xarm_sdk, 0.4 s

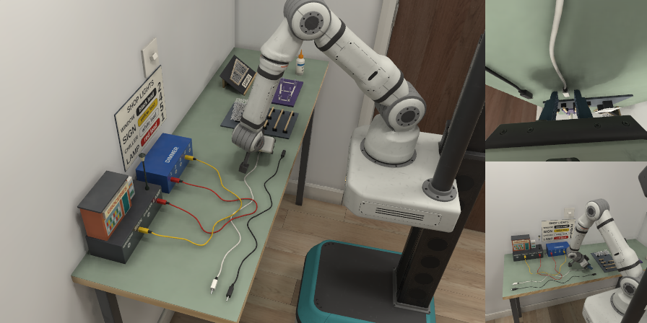R 448 -6 19, -6 -72 -69, 100 -8 0, 29. Camera 233 1211 971, 17 -75 -64, -97 -23 1
arm.set_servo_cartesian([447.6, -5.7, 19.1, -179.7, 46.5, 85.5])
arm.set_gripper_position(223)

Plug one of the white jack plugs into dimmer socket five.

arm.set_servo_cartesian([448.5, -5.7, 16.6, -179.7, 46.4, 85.5])
arm.set_gripper_position(0)
